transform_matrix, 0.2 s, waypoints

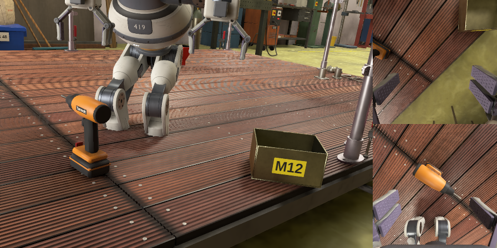R 467 -42 381, 0 0 -100, 0 -100 0, 120. L 462 322 382, 0 0 -100, 0 100 0, 120. Camera 1411 398 502, -94 -14 -31, -17 98 9
right matrix: 1.000 0.000 0.001 0.467 0.000 -1.000 0.000 -0.042 0.001 0.000 -1.000 0.381; gripper: 0.120
left matrix: -1.000 0.000 0.000 0.462 0.000 1.000 -0.001 0.322 0.000 -0.001 -1.000 0.382; gripper: 0.120

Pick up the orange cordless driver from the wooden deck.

right matrix: 0.895 -0.444 0.037 0.467 -0.446 -0.892 0.078 -0.042 -0.001 -0.087 -0.996 0.356; gripper: 0.100
left matrix: -0.925 -0.373 0.072 0.453 -0.377 0.884 -0.274 0.311 0.039 -0.281 -0.959 0.342
